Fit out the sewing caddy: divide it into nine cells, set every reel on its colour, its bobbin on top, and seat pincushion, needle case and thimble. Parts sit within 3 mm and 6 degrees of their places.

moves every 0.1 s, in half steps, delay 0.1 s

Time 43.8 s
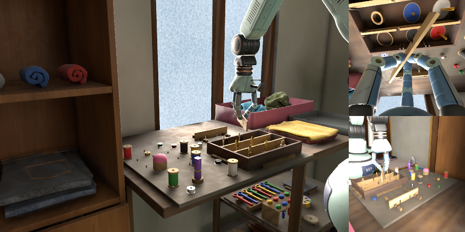C513 R562559497499600500400499497000t500490646i506505645m496504646e585433441

R554522447499428497500
R539536460501448498500
R520542479500470500500
R507530493498486499500
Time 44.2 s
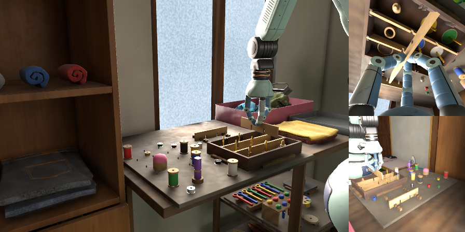C513 R573563486499600500414500449000t500490646i506505645m496504646e589430437

hold
hold
hold
R499502502503502499500
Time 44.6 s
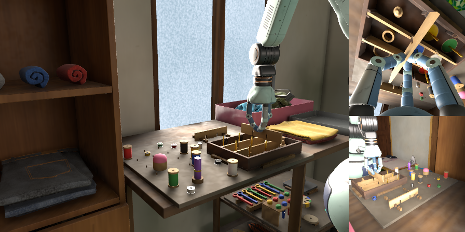C513 R573567485500600500417500444000t500490646i506505645m496504646e588431440

R497506501506502501500
R497510501509502501500
R497510501
R497510501503500499500
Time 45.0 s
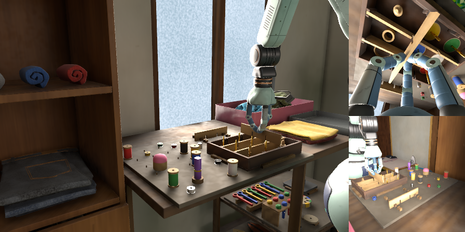C513 R573568486500600504416502445000t500490646i506505645m496504646e587431439

R501508498
R505506496
R505504496
R502504497497500498500
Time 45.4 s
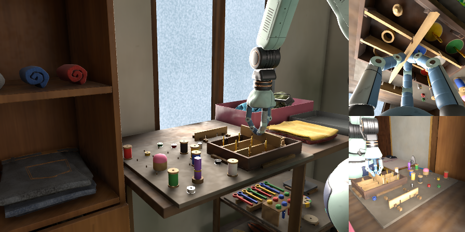C513 R573570485500600505416503445000t500490646i506505645m496504646e587432440

R500504500
R499504502
R499504502498500499500
R499506502
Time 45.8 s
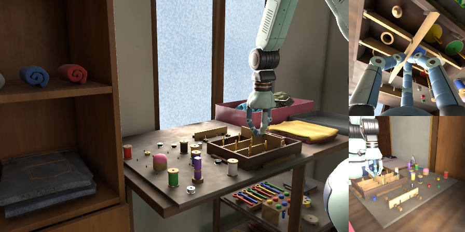C513 R573570485501600503417502445000t500490646i506505645m496504646e586433441

R499510502
R499510502
R500510500
R500510500
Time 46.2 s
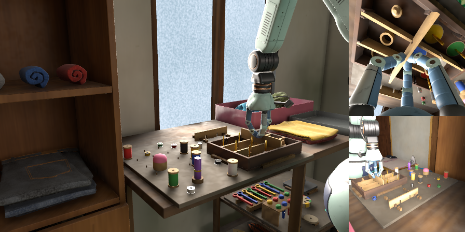C513 R573572485501600503417502445000t500490646i506505645m496504646e586434443

R500512500
R500510500
R500510500
R500510500
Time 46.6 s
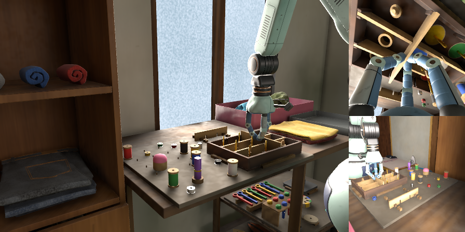C513 R573575485501600503417502445000t500490646i506505645m496504646e585435444

R500510500
R500510500
R500510500
R500510500
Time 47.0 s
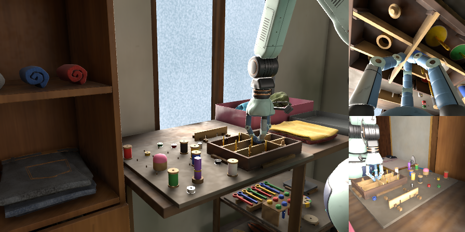C513 R573577485501600503417502445000t500490646i506505645m496504646e584437446

R500508500
hold
hold
Rt500518489i480487484m520487483
Rt500505497i494496496m507496496
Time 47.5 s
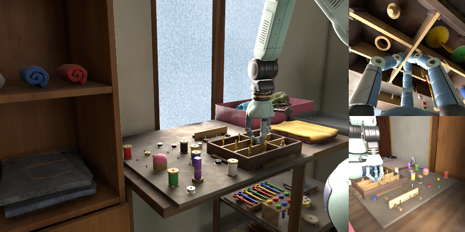C513 R573578485501600503417503445000t500490646i506505645m496504646e584438447

Rt500499500i501501500m499501500
Rt500497500i503502500m497501500
R500502500t500495500i505502500m495503500
Rt500492500i506503500m492503500
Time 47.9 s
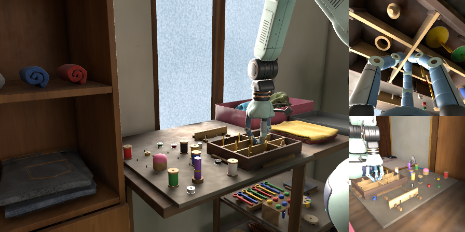C513 R573578485501600503417503445006t500487646i508506645m493506646e584438447

Rt500495500i508503501m491503500
Rt500498500i509503502m492502501
R500496500500502500500t500501500i509503503m492502502
R496474502500506500500i510503503m492502502
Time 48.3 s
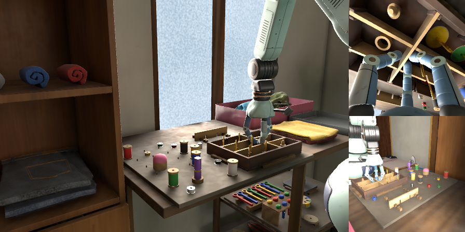C513 R573578485501600503416502445016t500481646i512508645m488508645e584438447

R490452513500514500500m493502502
R468444539499538502500i501500501m498500501
R446452563498560503500i497499500m502500500
R437470574499572502500
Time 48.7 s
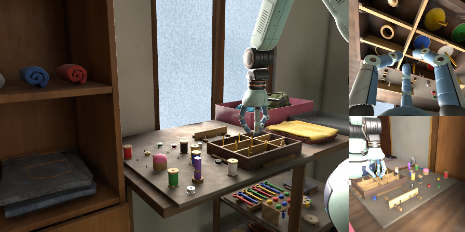C513 R568568491501600502407502464025t500482646i519510647m481510647e585434443

R440486573499578502500
R444496567498578503500
R445500565500578504500m501499500
R444502567501578503500
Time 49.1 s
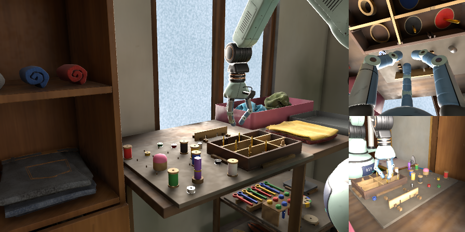C513 R555565507501600500402501521021t500482646i516509647m484510647e580440449

R442504570499578502500
R440510573499574502500
R440518573501568503500
R453528556502548501500
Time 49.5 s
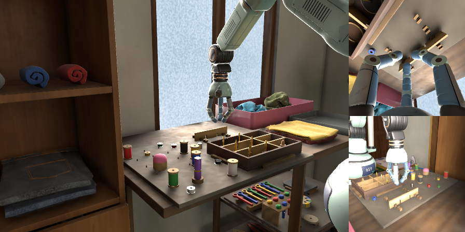C513 R542567523501600499430501571021t500482646i516509647m484509647e574452458

R469530535502528501500
R486518515501512503500
R498506503501504503500
hold
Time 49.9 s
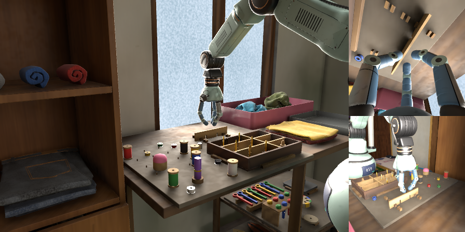C513 R537572529500600499445501583021t500482646i516509647m484509647e571463465

hold
R500512500503500499500t500498501i502501500m498501500
R501524503
R501530503t500498500
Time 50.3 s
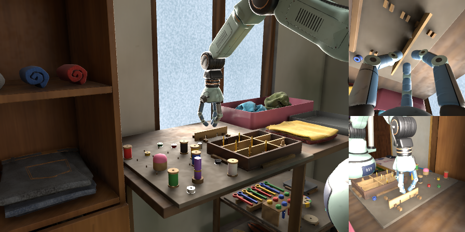C513 R537574529500600500445500583022t500481647i517510647m484509647e570463465

R500528500
R500522500
R500512500
hold
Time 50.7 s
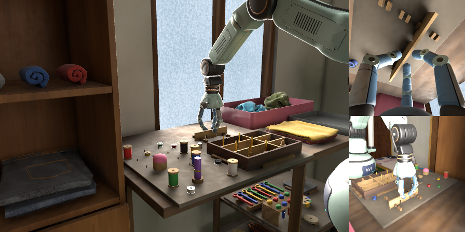C513 R537579530500600500445500583025t500479647i518510647m483510647e570466466

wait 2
Rt500505500i495497500m505497500
hold
Rt500505500i494497500m505497500
Rt500505500i494497499m505497499
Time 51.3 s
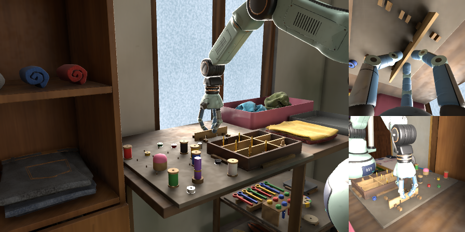C513 R537579530500600500445500583018t500483647i515508647m485508647e570466466

Rt500505500i494497499m505497499
Rt500505500i495497500m505497500
Rt500500499i498498500
Rt500499500i501500500m505497500
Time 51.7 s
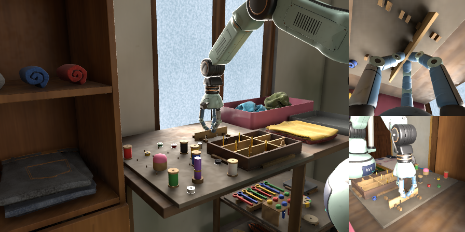C513 R537579530500600501445500583007t500487647i509506647m490506647e570466466

Ri501500499m505496499
Rt500512495i487492492m512492492
Rt500522488i475485482m522486481
Rt500528482i469482473m529483472
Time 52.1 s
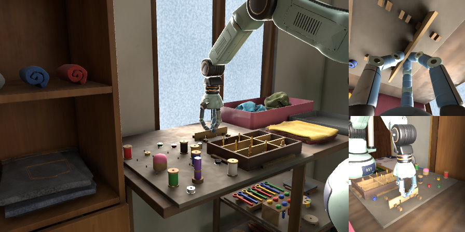C513 R537579530500600501445500583003t500487647i508505646m495504647e570466466

R501486498500498500500i471483474m528483473
R501458494500494500500t500526483
R511440471500476500500i472483475
R523434437501450498500
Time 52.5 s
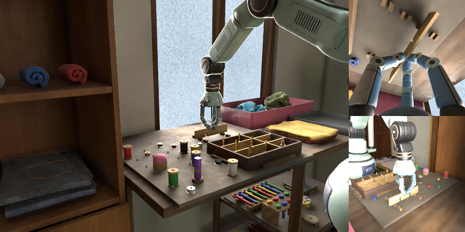C513 R537575529500600501443499582000t500489646i505504645m495504646e570463465

R531442416501432498500
R534458408499424497500
R534474408497420498500
R531480413498420499500
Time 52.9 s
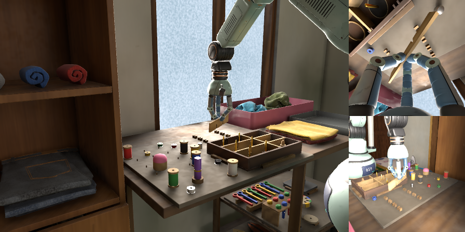C513 R543563512500600502412499547000t500489646i505504645m496504646e575446452

R532484411499420497500
R534486408499420497500
R535496406498422499500
R535508402498426499500
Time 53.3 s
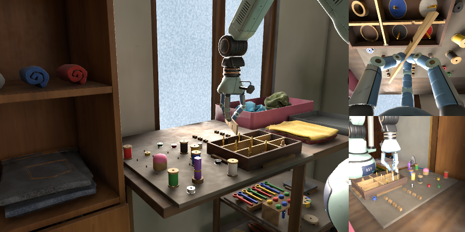C513 R550559493500600501401500488000t500489646i505504645m496504646e580434439

R531524416499440497500
R518540448499462497500
R508538476498482499500
R503518495
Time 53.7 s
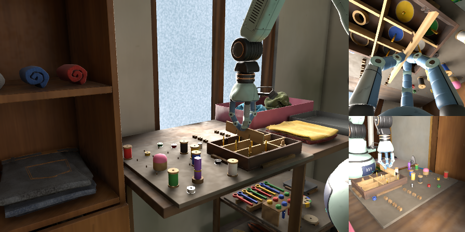C513 R557564475500600501416501446000t500489646i505504645m495504646e582430433

hold
hold
hold
R499504502498500496500
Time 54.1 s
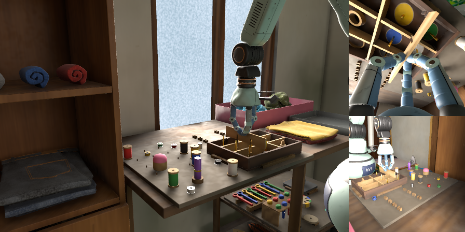C513 R557566474500600501417500445000t500489646i505504645m496504646e582431434

R497508501494500494500
R498510499494500491500
R500510500
R499510502498500499500
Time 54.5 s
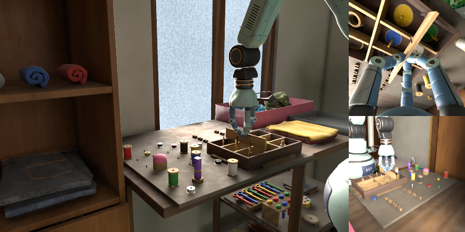C513 R557568474504600497417502444000t500489646i505504645m496504646e580432436

R498506503
R497504505
R499504502503500502500
R500504500505500503500
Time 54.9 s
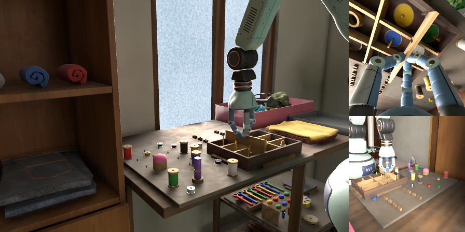C513 R557569475505600496417502444000t500489646i505504645m496504646e579434437

R501502498
R501502498
R501506498
R501510498502500501500
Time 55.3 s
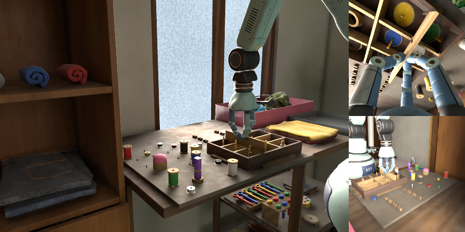C513 R557570475503600499417502444000t500489646i505504645m496504646e579433437

R501510498
R500510500
R500510500
R500510500
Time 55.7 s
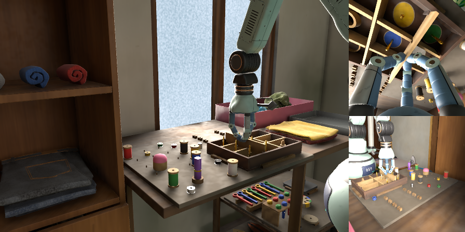C513 R557572475503600500417502444000t500489646i505504645m496504646e578434438

R500512500
R500512500
R500510500
R501510498
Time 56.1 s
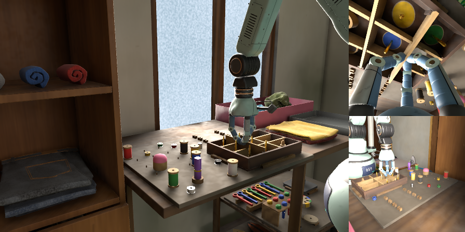C513 R557575475503600500417502444000t500489646i505504645m496504646e577436440

R501510498
R500510500
R500510500
R500510500
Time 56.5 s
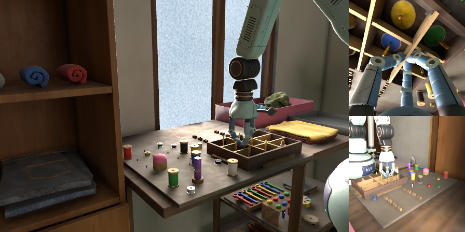C513 R557577475503600499417502444000t500489646i505504645m495504646e576437441

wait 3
Rt500516491i482489487m518489486
Rt500503499i496498498m503498498
Rt500498500i501501500m499501500
Rt500496500i503502500m497501500
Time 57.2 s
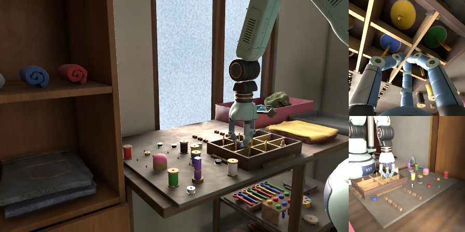C513 R557578475503600500417502444001t500488646i506504645m495504646e575438441

Rt500493500i507503500m492504500
Rt500492500i507503501m492504500
Rt500491500i507503501m492503500
Rt500490501
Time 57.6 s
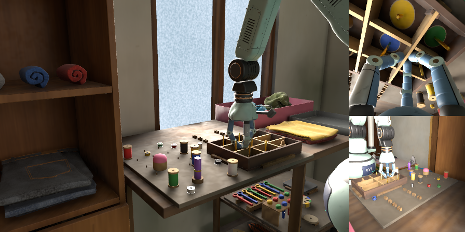C513 R557578474503600500417503445011t500485645i511507646m489507646e575438441

R502494501t500490502m493502501
R502474501t500490503i503501501m493502502
R490452496t500492503
R463440484t500500501i501500500m500500501
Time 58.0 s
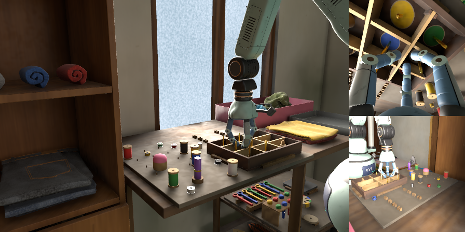C513 R557575474503600500417503444024t500477646i515509646m483509646e576436440

R434442470t500506500m502500500
R413456462499500502500t500507499
R405472460500500504500
R402486458
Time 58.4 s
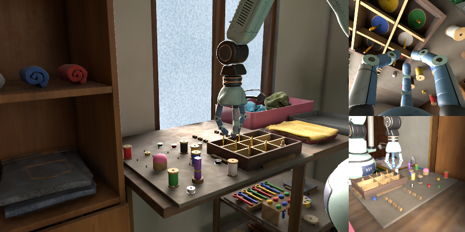C513 R544564469503600500417502444023t500480647i516509646m483510647e577431430

R404498457
R409514460
R426528468500500504500
R455536481
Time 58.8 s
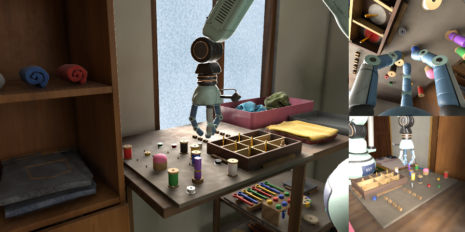C513 R523563460502600500417502445021t500481646i516509646m484510647e568434427

R479534492
R494518499
hold
hold
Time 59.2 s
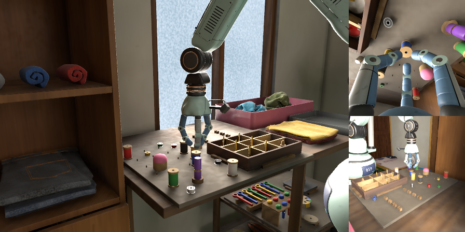C513 R516569457500600500417500445021t500481646i516509646m484510647e562439428

R503510499t500496500i504502500m497502500
R503520502t500491500i508505500m492504500
R503524502
R502526501
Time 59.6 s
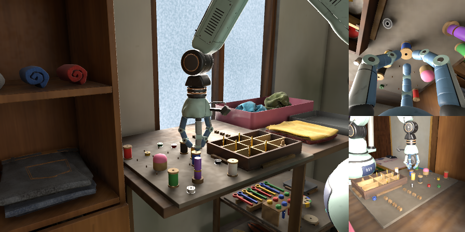C513 R517572457500600500417500444028t500477647i519511646m481511646e561440429

R500524500
R500518500
R500510500
R500506500
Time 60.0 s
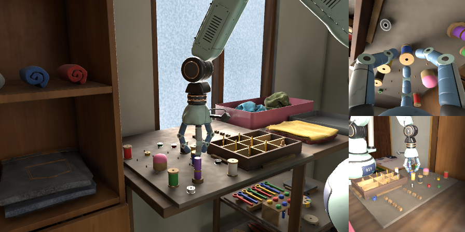C513 R517576457500600500417500444039t500472646i524514646m476514647e559442431

hold
hold
hold
Rt500505500i496498500m504498500
hold
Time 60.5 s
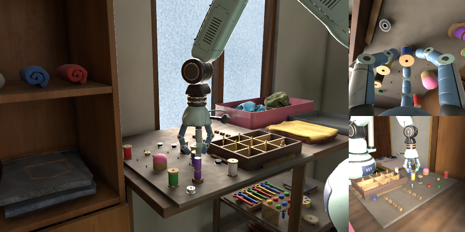C513 R517577457500600500417500444039t500473646i524514646m476514647e558443431

Rt500505500i496498500m504498500
Rt500505500i496498500m505498500
Rt500505500i496498500m504498500
Rt500505500i496497500m504497500
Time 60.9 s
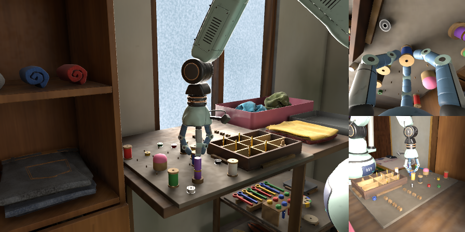C513 R517577457500600500417500444026t500480647i519511647m481511647e558443431

Rt500501500i500499500m501499500
Rt500504498i495496497m507496497
Rt500508496i489494495m512493494
Rt500511495i486492493m514491492
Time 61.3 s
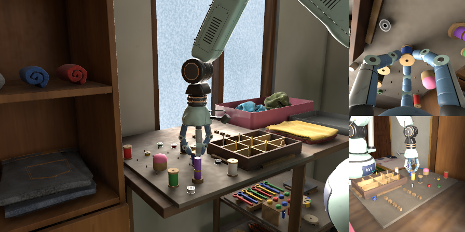C513 R517577457500600500417500444025t500480647i518510646m482511647e559443431

R503486502t500511495
R510462504i488493494
R529444514
R560434528
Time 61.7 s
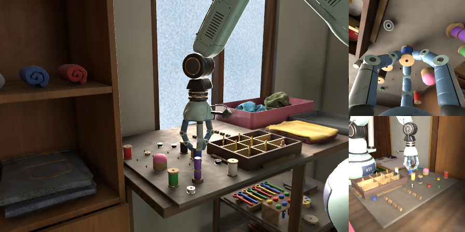C513 R519572458500600500417500444023t500481646i517510646m483510646e561440430

R586440539
R598452547
R605464551
R606472549
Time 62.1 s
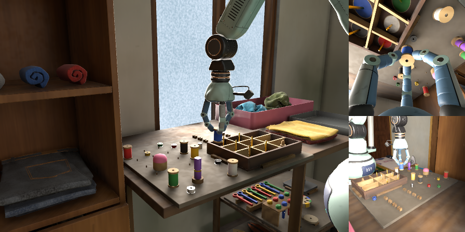C513 R538560467499600500417499445023t500481646i517510646m483510646e575431428

R608478550
R606486549
R590500542
R558520529
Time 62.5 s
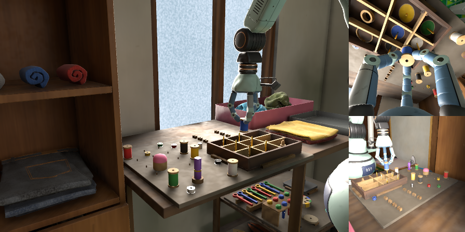C513 R561556477499600500417499445023t500481646i517510646m483510646e587426428

R528526515
hold
hold
R500500500501500498500m512492494
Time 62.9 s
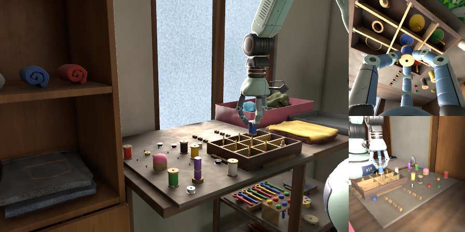C513 R566559480499600500417499444023t500481646i517510646m483510646e588428432

hold
hold
R500504500501500498500
R502508501
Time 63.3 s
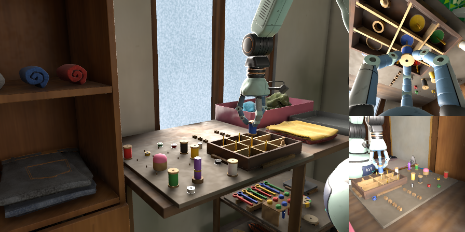C513 R566559480500600500417500445023t500481646i517510646m483510646e588428432

R502514501501500498500
R500520500
R498528499
R500534500
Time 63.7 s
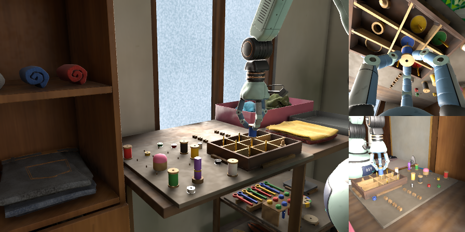C513 R566563480501600501417501445023t500481646i517510646m483510646e586429434

R500540500
R500542500
R500536500
R500530500m511491494
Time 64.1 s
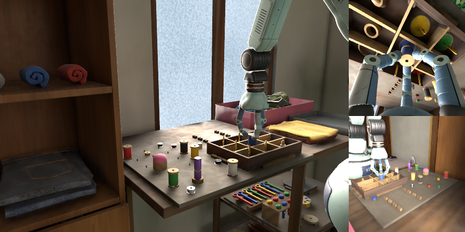C513 R566572480501600501417501445023t500481646i517510646m483510646e583433439

R500522500
R500514500
R502506501
hold
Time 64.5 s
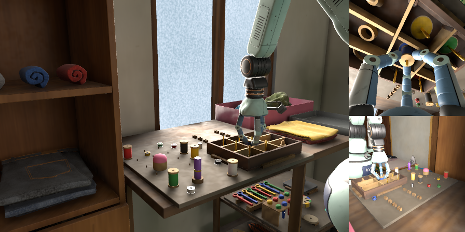C513 R566576480501600501417501445023t500481646i517510646m483510646e581436443

hold
R500502500t500508497i491494496m509493496
Rt500503499i497498499m503498499
Rt500499500i501501500m499501500
Rt500497500i503502500m497502500
Rt500496500i503502500m497502500
R500500500
Ri502501500
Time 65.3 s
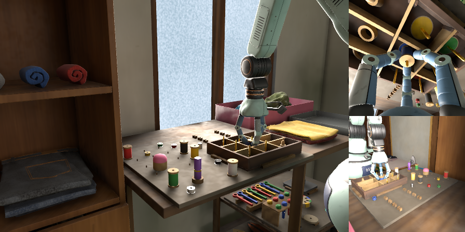C513 R566576480501600501417501445030t500477647i519512646m480512647e581436443

Rm499500500
hold
hold
R500496500i502501501
R498476499
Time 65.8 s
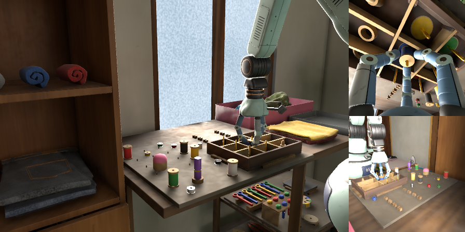C513 R566576480501600501417501445032t500477647i520513646m479512647e581436443

R489454498
R459446494t500499500i500499500
R426450487
R403468482497500501500t500499500i500499500
